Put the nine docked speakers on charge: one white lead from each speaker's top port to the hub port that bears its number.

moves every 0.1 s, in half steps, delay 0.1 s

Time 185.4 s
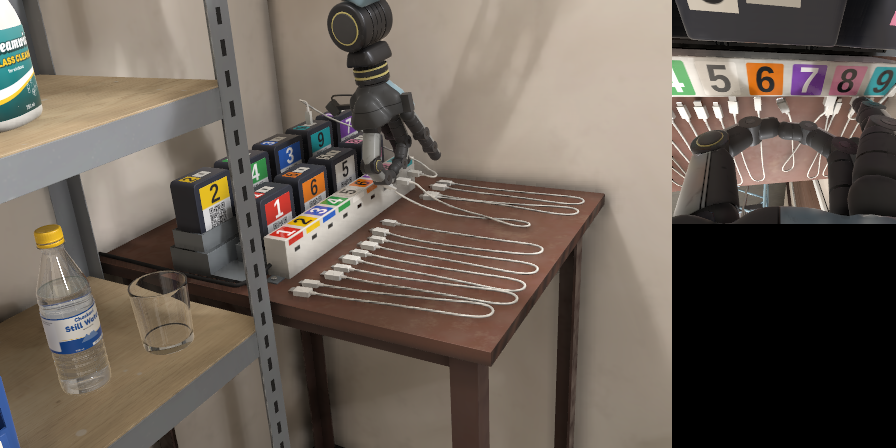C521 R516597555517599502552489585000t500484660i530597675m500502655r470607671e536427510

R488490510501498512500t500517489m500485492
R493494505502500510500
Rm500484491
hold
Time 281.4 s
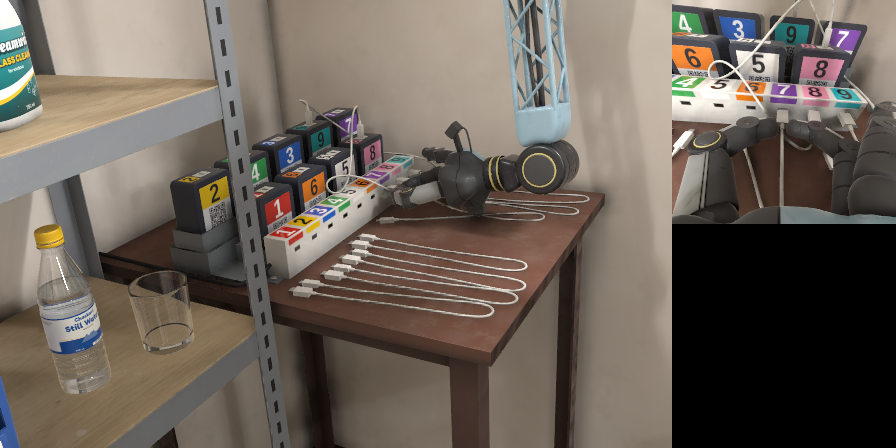C521 R521606560418524551552497585008t500482659i530619662m500513661r470625657e575475538

hold
R487500507i500504496r500501499
hold
hold
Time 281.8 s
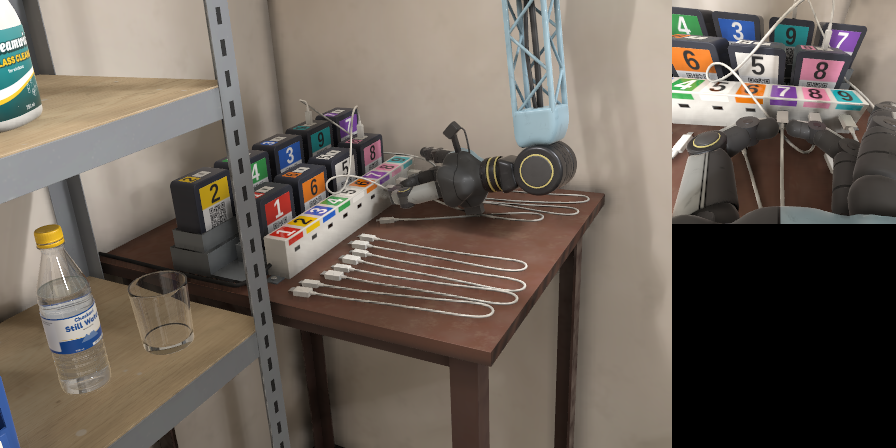C521 R520606560418523552553497585008t500481658i530618662m500513661r470625656e575475538

R487500507502498501500i500504496
R484500510
R481500511501498503500i500504496
R478500513
R477500515501498503500
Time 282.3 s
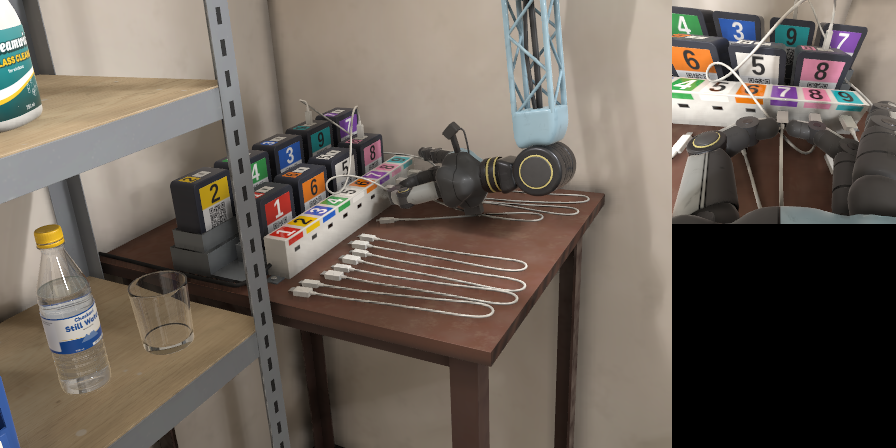C521 R519606561418523552553497585008t500481658i530617664m500513660r470626656e575476538

R474500516
R473500518
R471498519i500505496
R471498519501498503500
